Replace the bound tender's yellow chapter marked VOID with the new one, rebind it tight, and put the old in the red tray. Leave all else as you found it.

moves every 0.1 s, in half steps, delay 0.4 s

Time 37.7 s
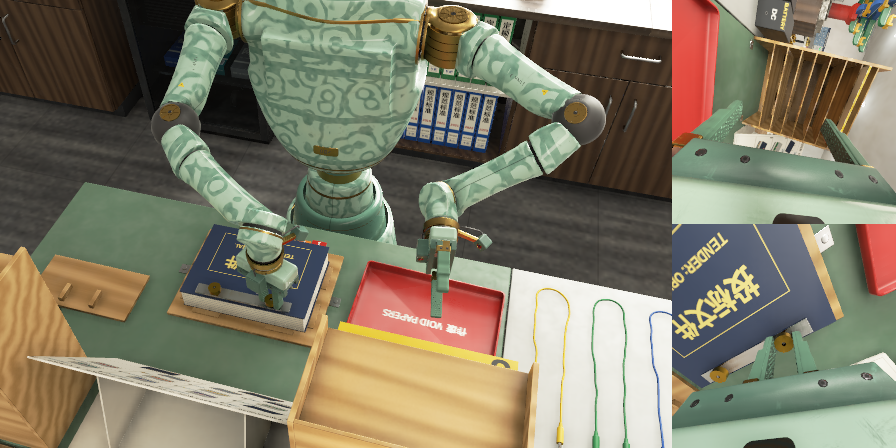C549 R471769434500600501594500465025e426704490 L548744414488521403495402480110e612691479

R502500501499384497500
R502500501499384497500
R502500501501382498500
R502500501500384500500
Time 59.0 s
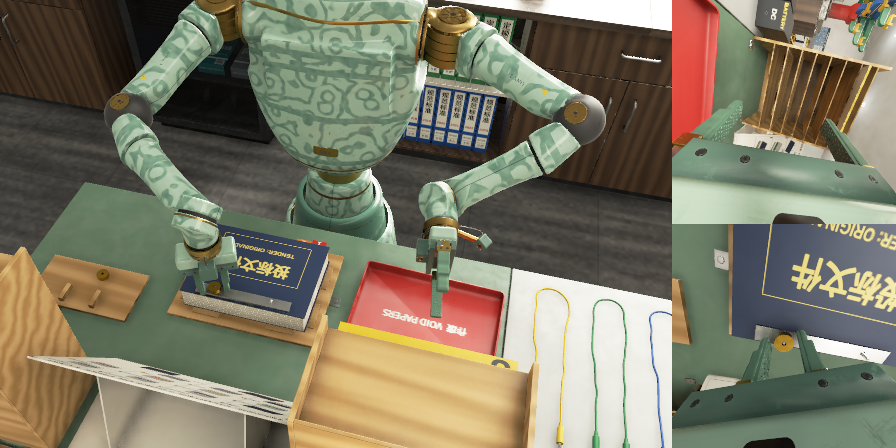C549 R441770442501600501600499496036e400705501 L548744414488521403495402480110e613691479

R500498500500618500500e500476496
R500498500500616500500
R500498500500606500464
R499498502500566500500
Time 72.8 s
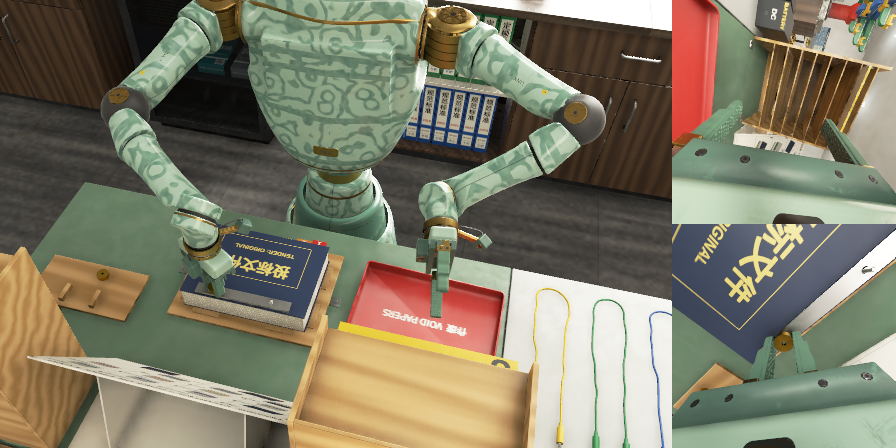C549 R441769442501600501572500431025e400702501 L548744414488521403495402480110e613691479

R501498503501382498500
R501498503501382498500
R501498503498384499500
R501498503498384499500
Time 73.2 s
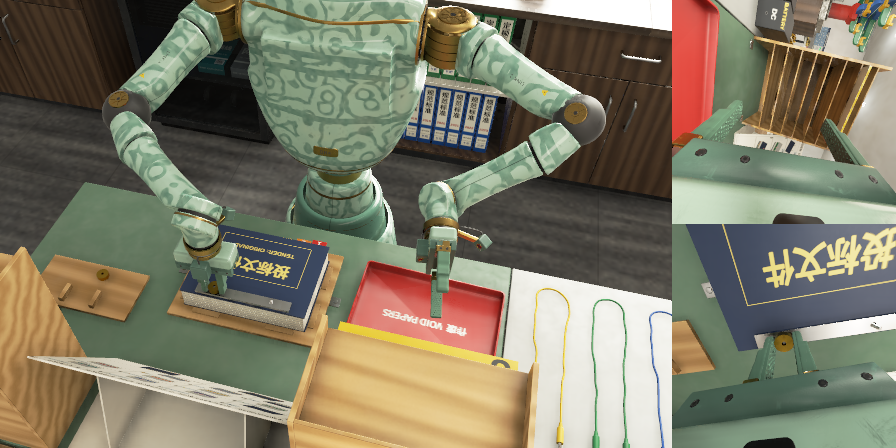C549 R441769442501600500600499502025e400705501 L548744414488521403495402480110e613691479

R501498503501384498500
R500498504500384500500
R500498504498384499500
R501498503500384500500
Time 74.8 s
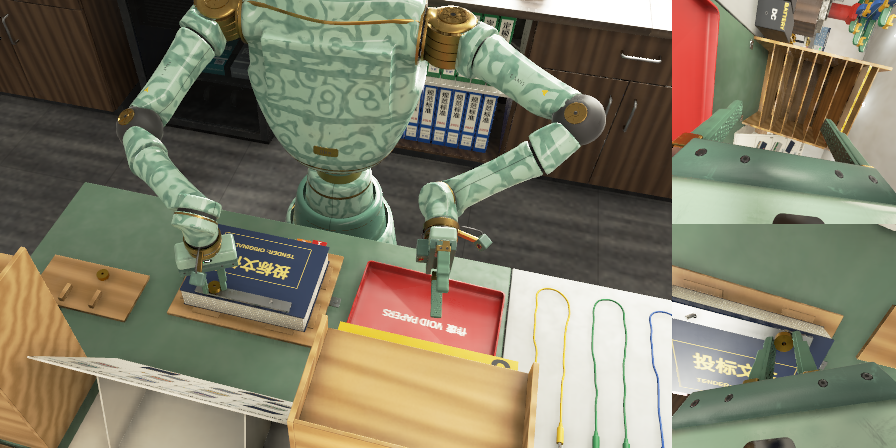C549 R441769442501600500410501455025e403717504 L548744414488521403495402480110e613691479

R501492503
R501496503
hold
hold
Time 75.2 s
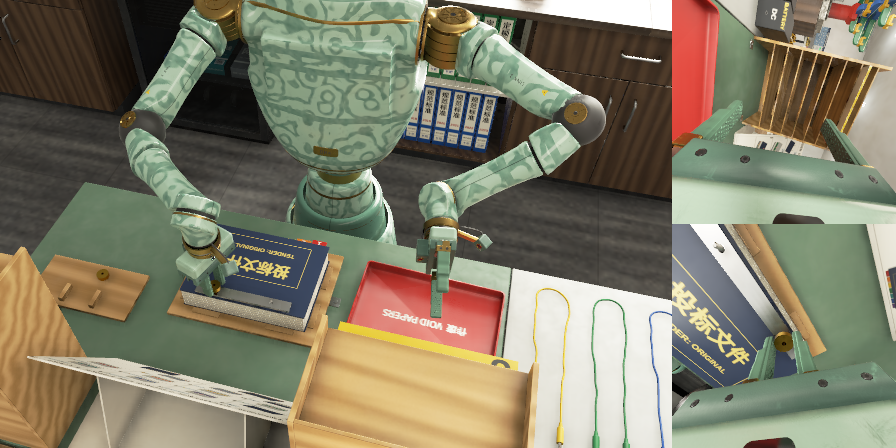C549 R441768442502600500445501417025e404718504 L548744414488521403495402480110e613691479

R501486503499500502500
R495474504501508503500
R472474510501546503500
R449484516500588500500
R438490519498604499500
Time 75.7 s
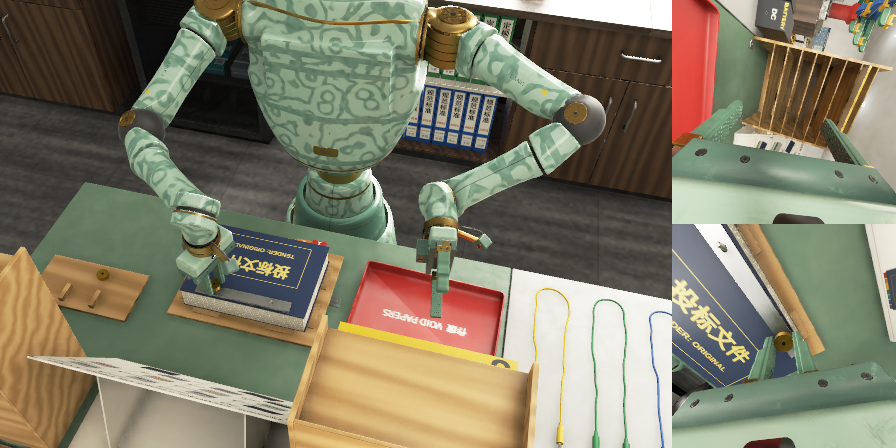C549 R441767442501600500445501417025e403717504 L548744414488521403495402480110e613691479

R434492522500606500500
R434494522500608500500
R432496521500608500500
R431500523500608500500
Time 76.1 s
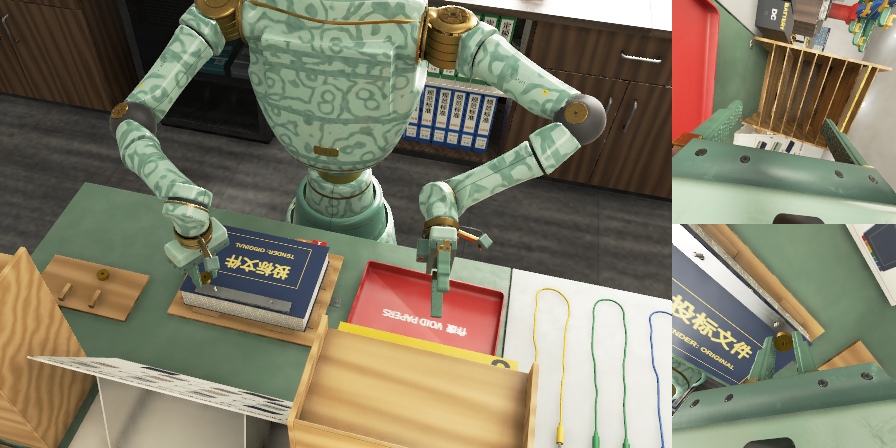C549 R434763445500600500414500449025e395713508 L548744414488521403495402480110e613691479

R431502523500608500500
R434508522500606500500
R437516521499606502500
R440532520499608502500
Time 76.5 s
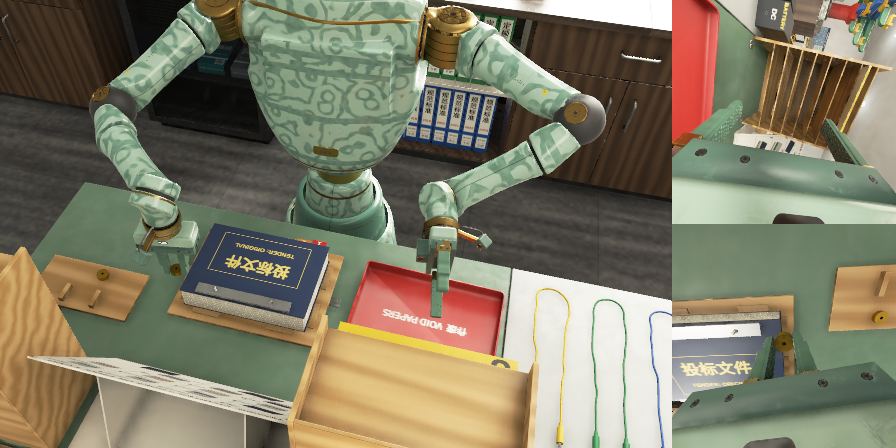C549 R419762449500600500404500529025e386709515 L548744414488521403495402480110e613691479

R441548518500608500500
R445566518500606500500
R452576518499600502500
R472558510499562502500
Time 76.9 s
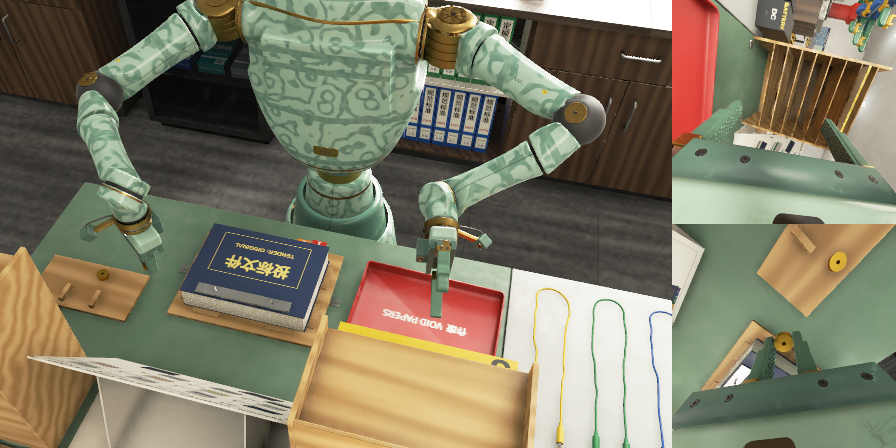C549 R404765453500600500456500590025e380707523 L548744414488521403495402480110e613691479

R491530504
R500514500
R502512501
R502508501
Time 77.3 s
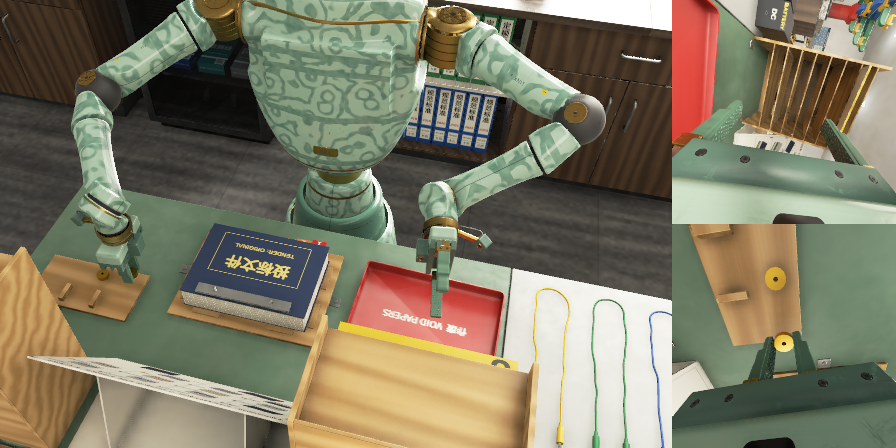C549 R393780457500600501530499595025e379711527 L548744414488521403495402480110e613691479

hold
R500502500500500500500
hold
R499502502500500500511
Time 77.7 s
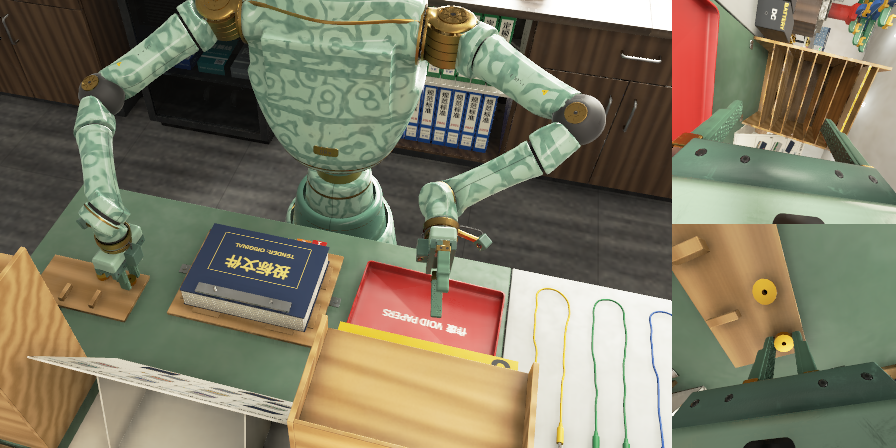C549 R393784457500600500533500594025e380713527 L548744414488521403495402480110e613691479

hold
R500500500
hold
R502492501
R504468500
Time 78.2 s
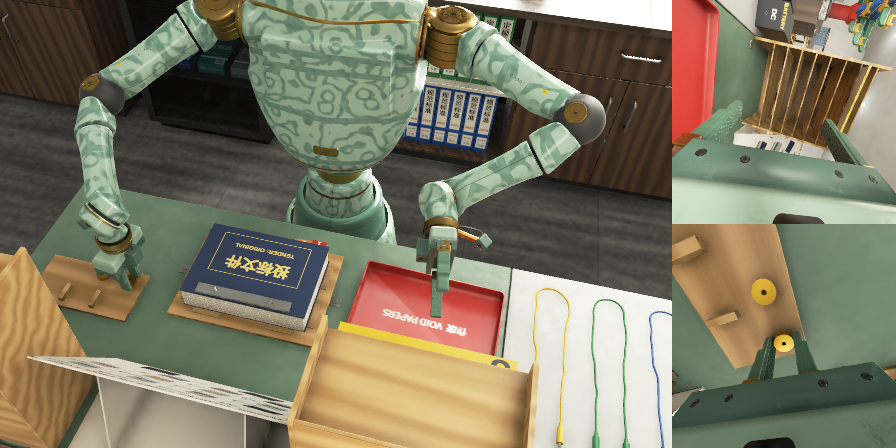C549 R393784457500600500533500594036e380713527 L548744414488521403495402480110e613691479

R511438497500500500510
R527416492
R545410488500498500506
R568428479500496500500
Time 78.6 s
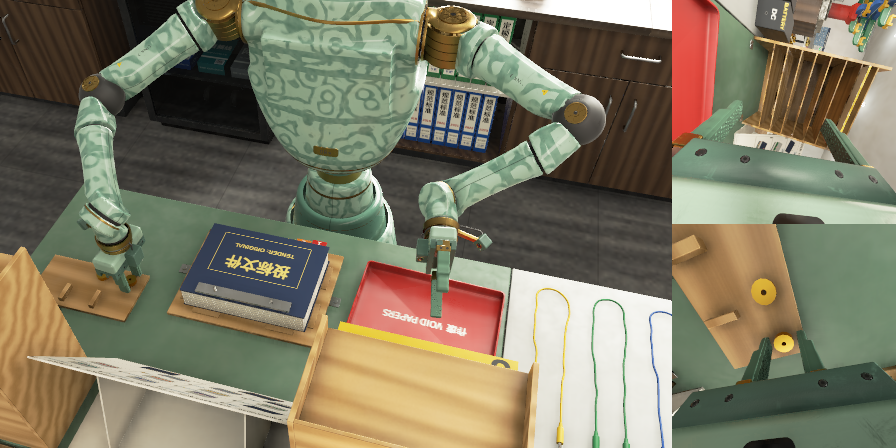C549 R393783457500600500533500594036e379712527 L548744414488521403495402480110e613691479

R587450473501496498500
R600474469501496498500
R604490469500496500500
R604498469
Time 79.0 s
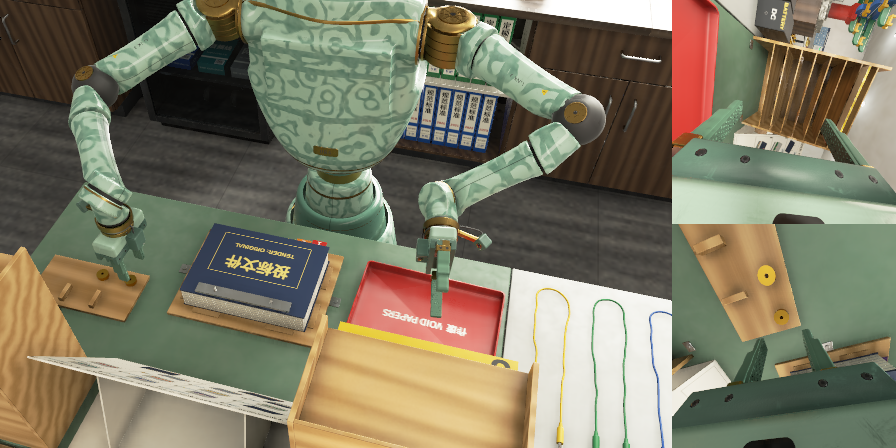C549 R400765455499600499533501595050e379705523 L548744414488521403495402480110e613691479

R605500468500498500500
R605500468500496500500
R604500469498496499500
R604504471498496499500
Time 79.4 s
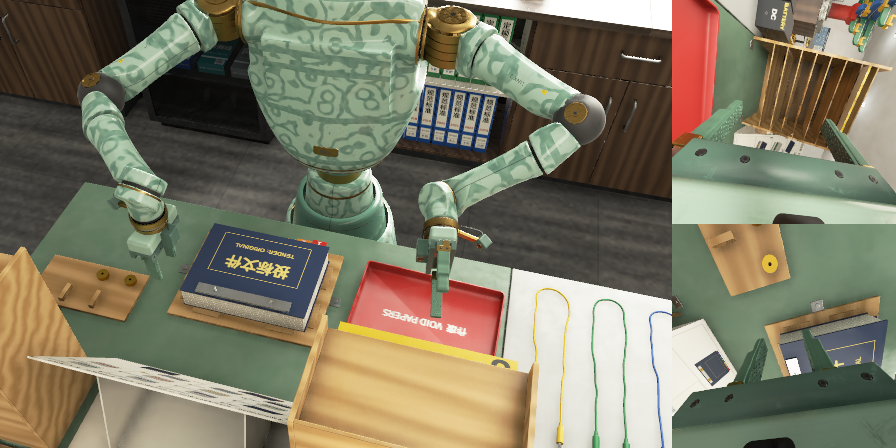C549 R422760448500600500530500595050e389704510 L548744414488521403495402480110e613691479

R596508472498496499500
R559506482
hold
hold
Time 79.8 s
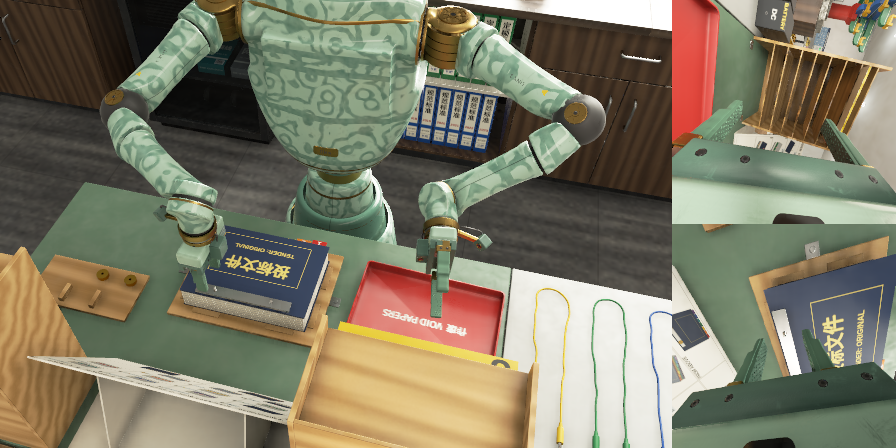C549 R445761441500600500528500596050e405705498 L548744414488521403495402480110e613691479

R499498502
R502504501500500500490
R500526500501500498500
R497548501
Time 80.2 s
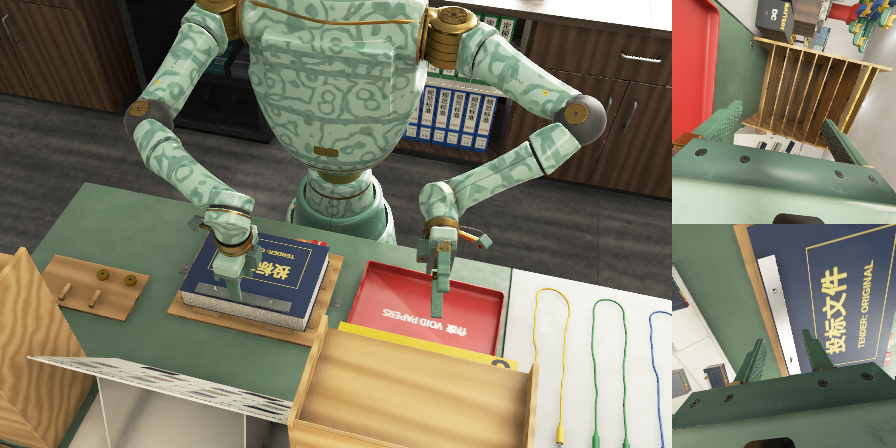C549 R456762438500600500526500597050e411705495 L548744414488521403495402480110e613691479

R498544504501500498500
R499528502
R500514500
hold
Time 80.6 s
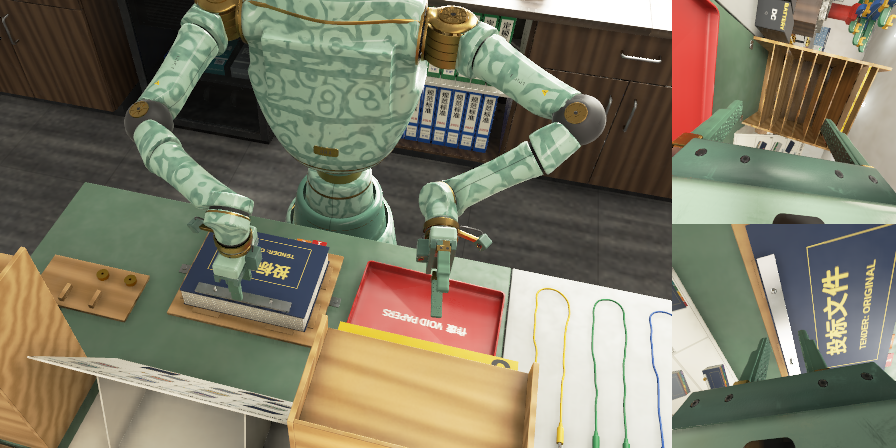C549 R456766438501600500526499597040e412708496 L548744414488521403495402480110e613691479

hold
R499500502500500500460
hold
hold
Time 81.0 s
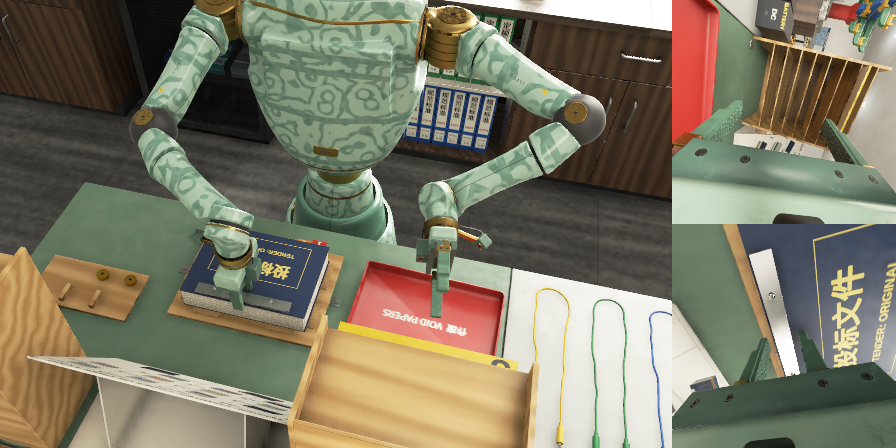C549 R456771438501600501526499596040e413711496 L548744414488521403495402480110e613691479

hold
hold
hold
R500488500
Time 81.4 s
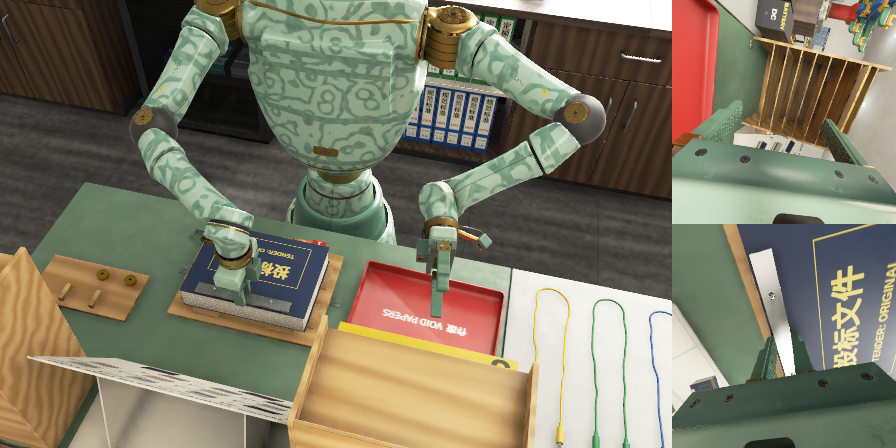C549 R456771438501600501526499597021e412711496 L548744414488521403495402480110e613691479

R500476500
R500470500
R495470502
R460472506
R424476512
R405484513
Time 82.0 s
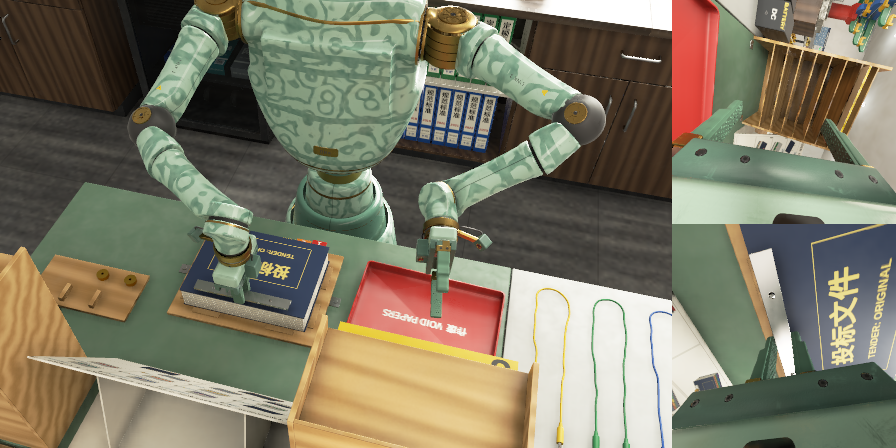C549 R456768438501600501526499596021e412708496 L548744414488521403495402480110e613691479

R400492513
R402496514
R402498514
R402500514
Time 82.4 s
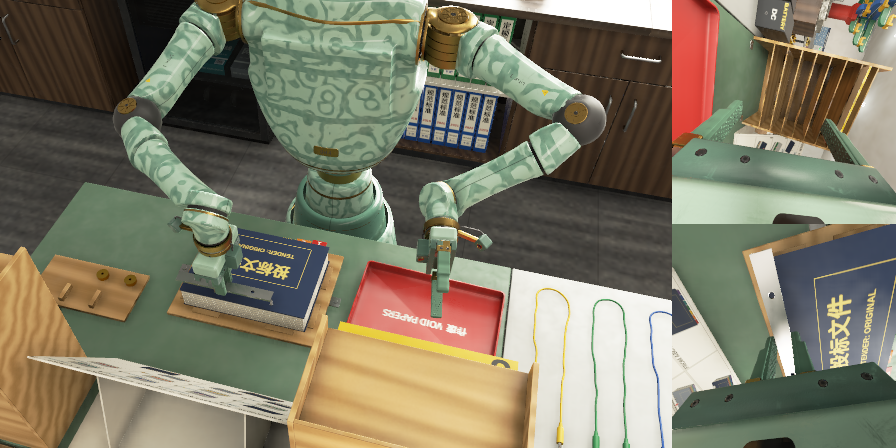C549 R442763440501600500526499597021e401706501 L548744414488521403495402480110e613691479

R402500514
R402498514
R405498513499500502500
R405498513
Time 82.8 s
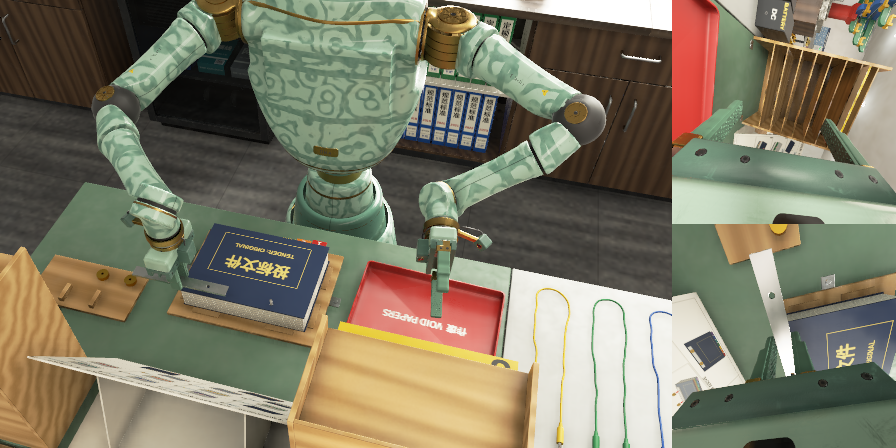C549 R420762442502600500526499597021e391705509 L548744414488521403495402480110e613691479

R402500514
R402502514
R404504515501500503500
R412522512
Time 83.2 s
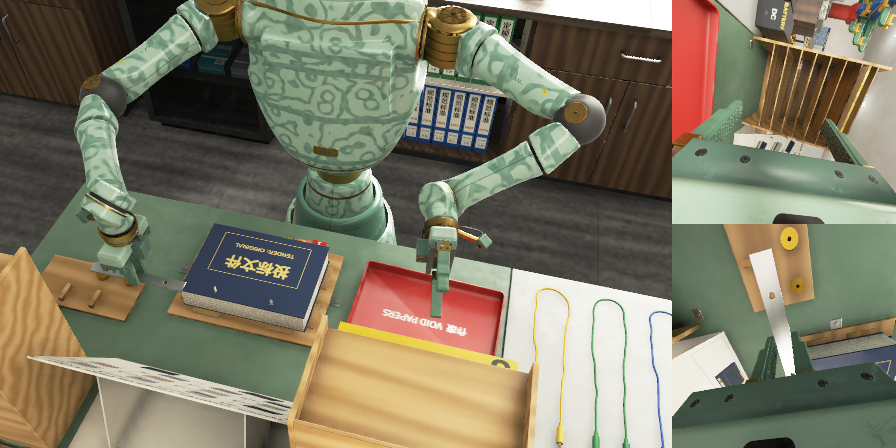C549 R398762445501600500526500597021e384705516 L548744414488521403495402480110e613691479

R422544511
R443568509
R466578505
R486558501
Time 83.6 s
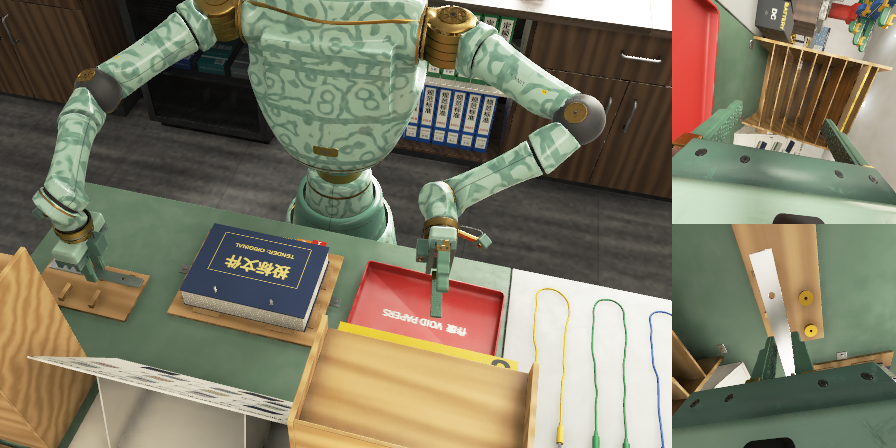C549 R377765448501600501526499597021e381705520 L548744414488521403495402480110e613691479

R497528501
R500514500
R500510500
R502506501
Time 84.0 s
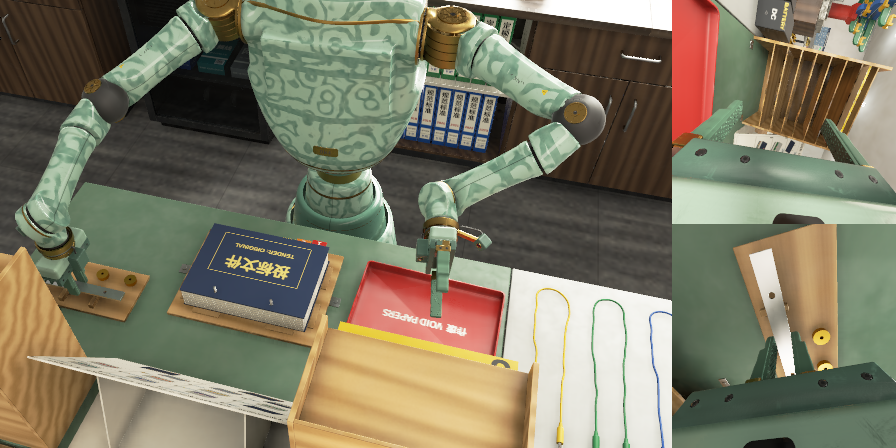C549 R368779449501600501526499597021e385711518 L548744414488521403495402480110e613691479

hold
hold
R502504501500500500519
hold
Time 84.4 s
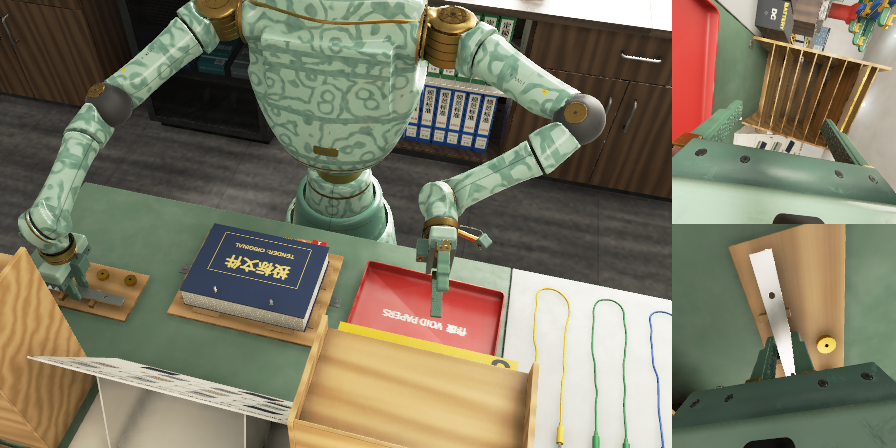C549 R368781449500600500526500597021e385712518 L548744414488521403495402480110e613691479

hold
hold
R504484502e492486502
R508458502
R523440503500500500511
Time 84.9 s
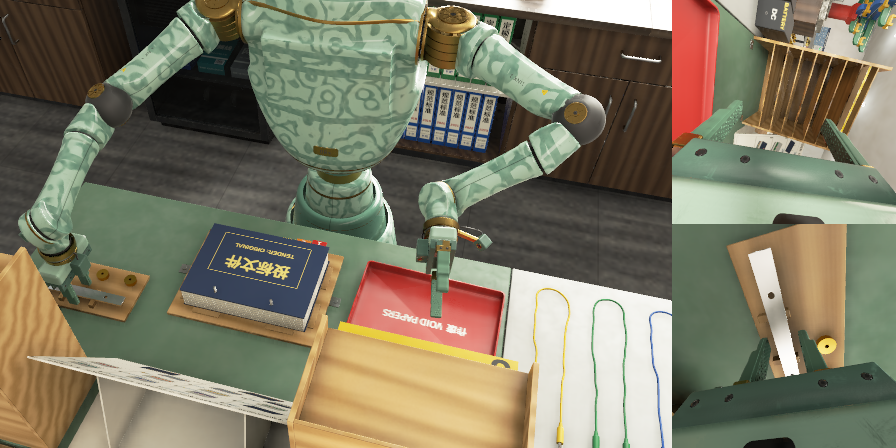C549 R368782449501600500526500597040e385712518 L548744414488521403495402480110e613691479

R549436510
R564434511500500500509
R569434514
R555450511
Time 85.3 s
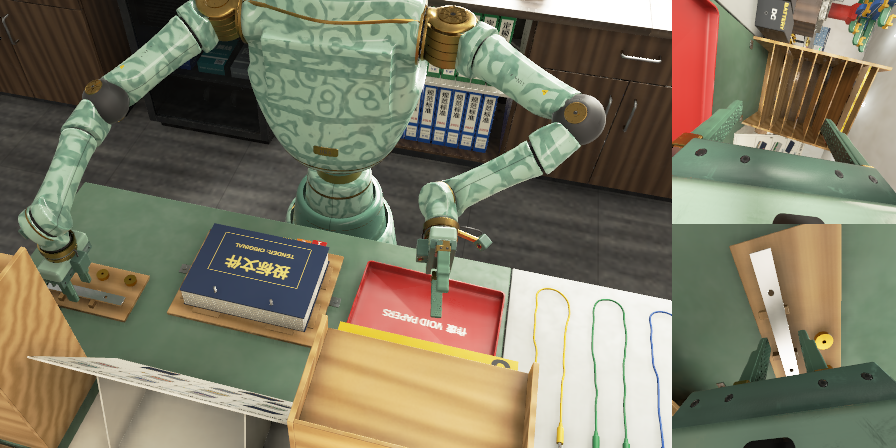C549 R370776449500600500526500597040e382708520 L548744414488521403495402480110e612691479

R526478507
hold
hold
hold
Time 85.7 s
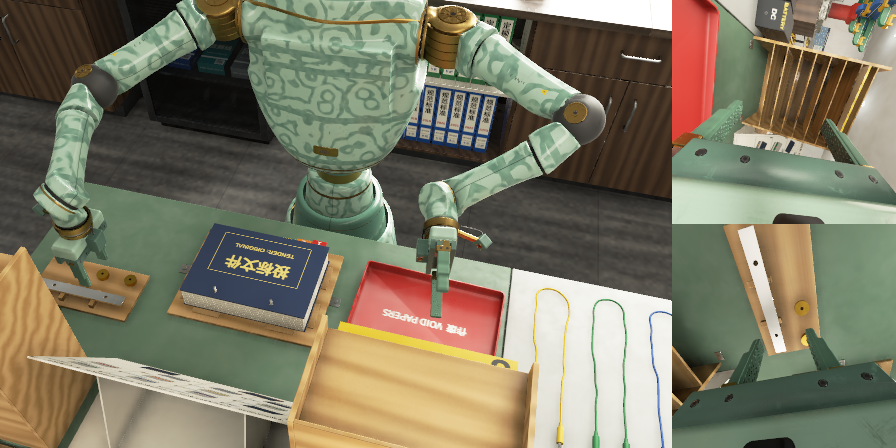C549 R383762452500600499526501597059e378703524 L548744414488521403495402480110e612691479

hold
R500498500
R501498498
hold
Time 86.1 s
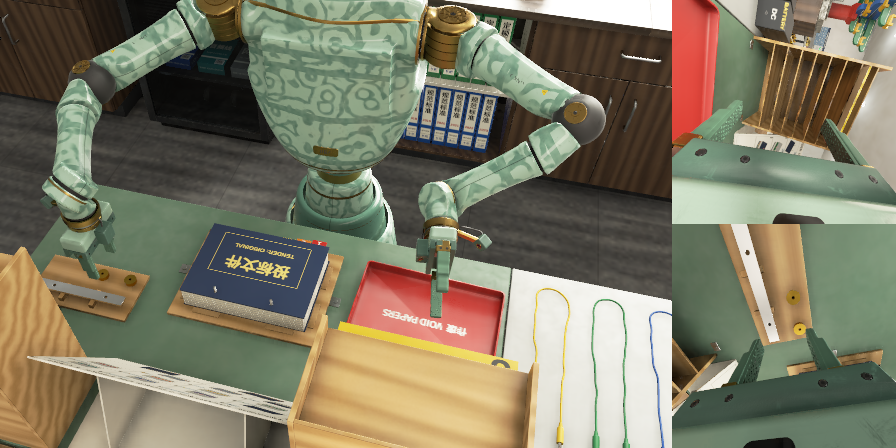C549 R385761452500600500526500597059e378703524 L548744414488521403495402480110e612691479

hold
hold
B496499499
B486498498
R500496504 B472496496
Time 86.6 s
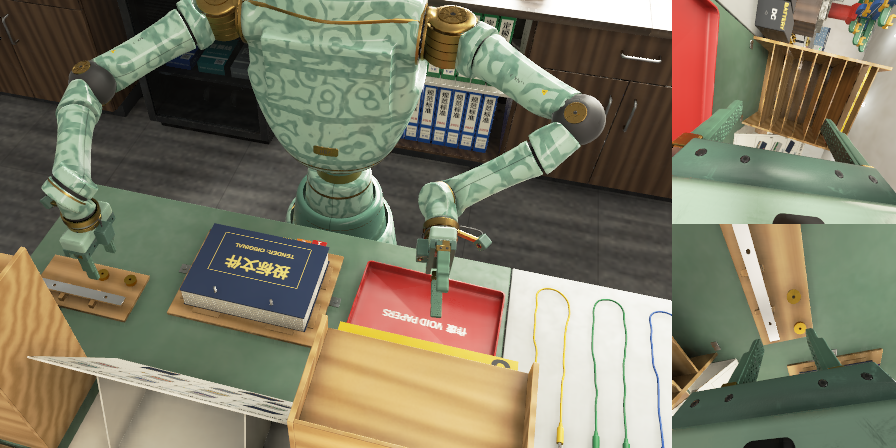C549 R385761452500600500526500597059e378703524 L548744414488521403495402480110e612691479

B459494494
B450494493
B446493492
B446493491
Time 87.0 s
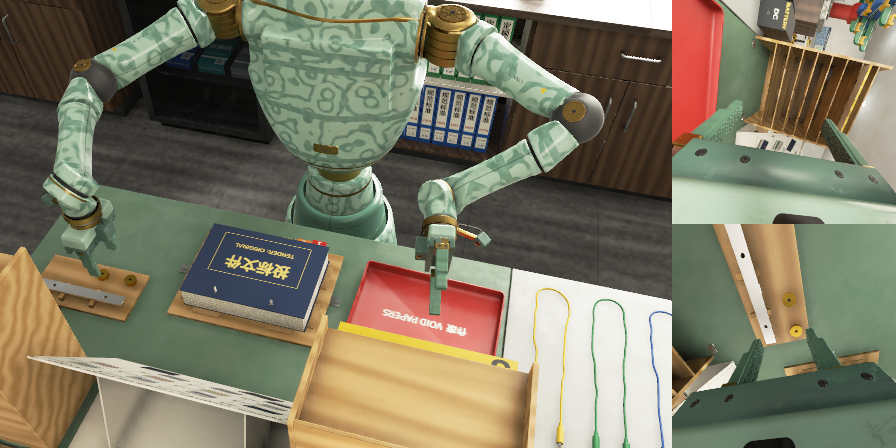C549 R385761458500600501527499596059e378703531 L547744419488521403495402479110e612691484

B450493492
B459494494
B471496496
B486498498
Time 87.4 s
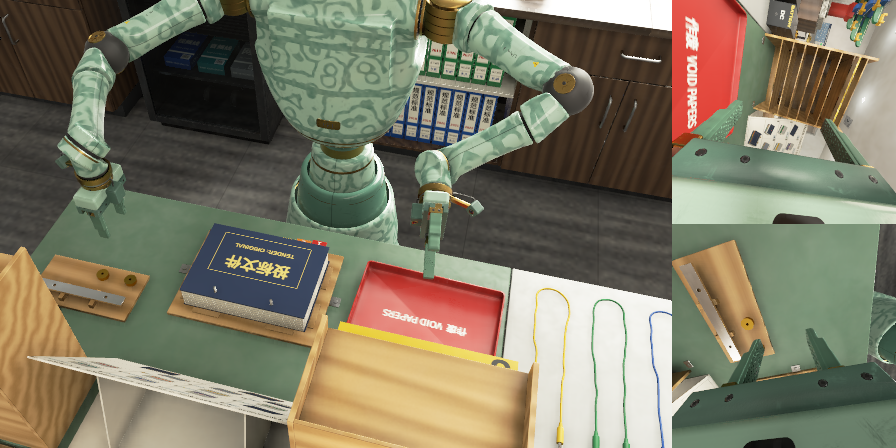C549 R385761485500600500529500596059e380703557 L546744442485521403495402480110e613691505

hold
hold
hold
hold
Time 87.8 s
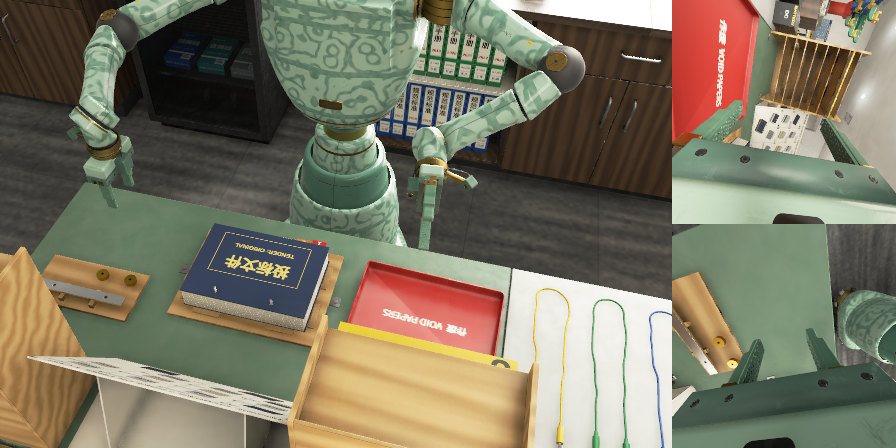C549 R385760500500600500530500595059e381703572 L546743455484520403495402480110e613691516

hold
hold
hold
hold
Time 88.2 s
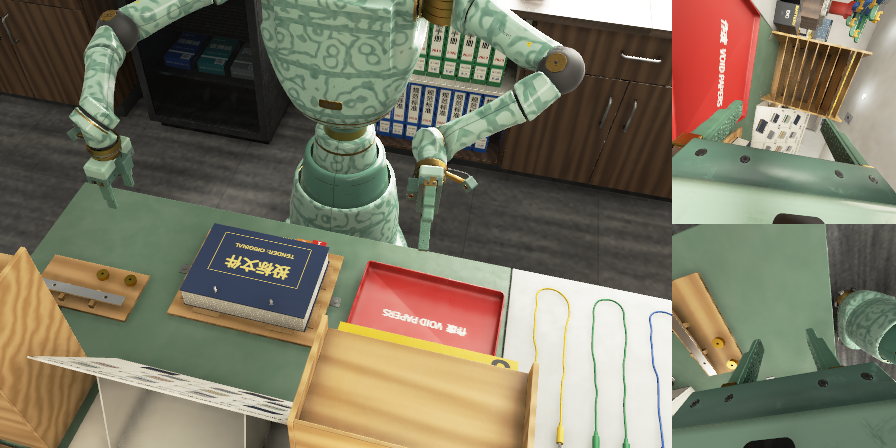C549 R385761500500600500530500595059e381703572 L546744455484521403494402480110e613691516

R538498497470498505512 L465512524502502501487e482530491
R574496492443494510523 L431528545504506500474
R587492494430492513500 L418532556504508500500
R590490493428490512510 L417532554504508500489
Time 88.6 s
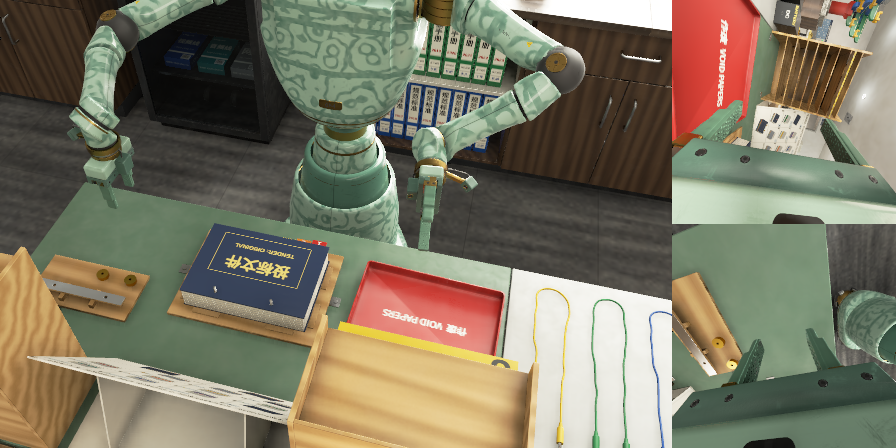C549 R385761500500600500530500595059e381703572 L545744455484521403494402480110e613691516

R594490493431490511500 L417534551504506500500e433548473
R598488495431490511508 L417532549504506500492e426548477
R599490496431490511500 L415532545504506500500e425550483
R602494495434490510505 L414534543504504500496e422552488
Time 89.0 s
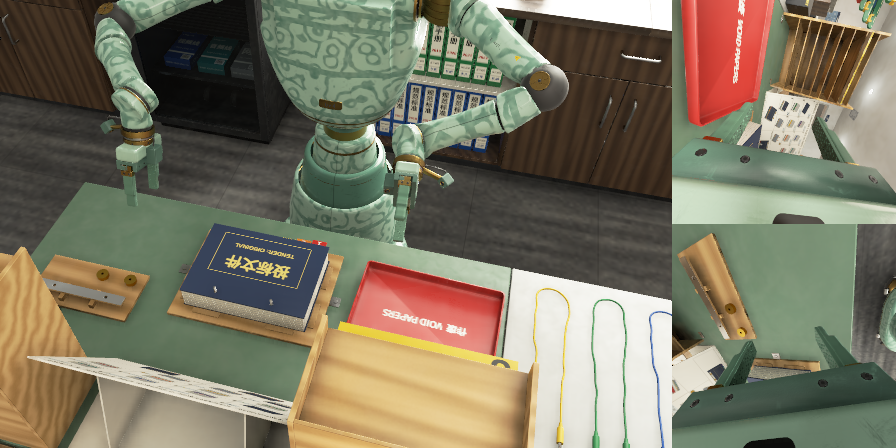C549 R402760498493588454523547585092e375708589 L529751465479524405494403477073e603702511

R600502494437492512500 L412532537505504498500e419550495
R598506495439494513505 L411532532507502499500e416546501
R598508495442496512500 L410532529507502499500e414542504
R594512498448496513500 L407532526505502498500e411538510
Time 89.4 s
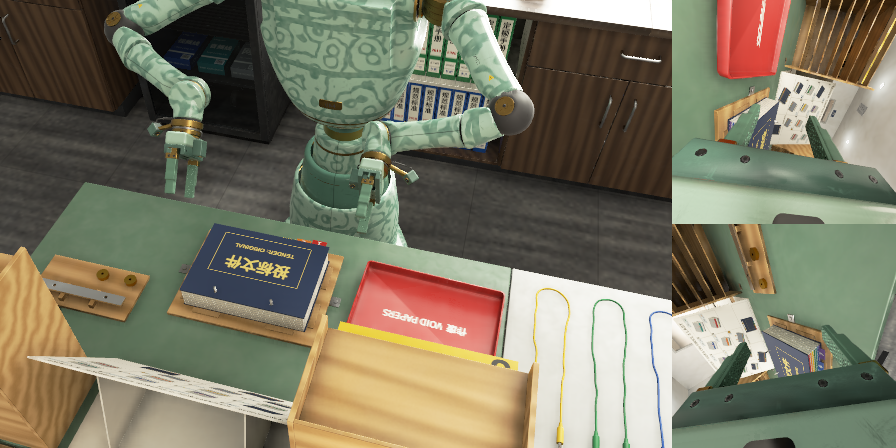C549 R423758496491554416513584553105e379720595 L510758475476527407493404474061e586713507

R561506501468496508500 L409530522505500498500e411532514
R523502503487498502500 L415528520e416524517
L447518515503502499500
hold
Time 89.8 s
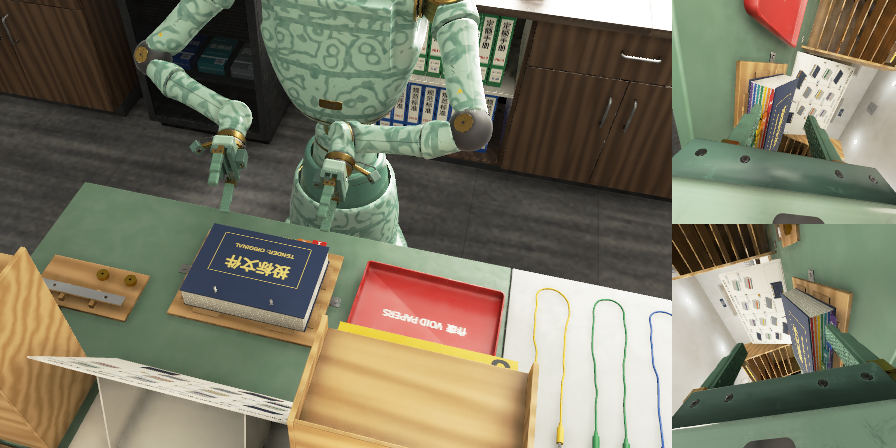C549 R443760495490514401503599514110e393741595 L490766481475532408491405470061e567723508

L502500501
hold
hold
hold
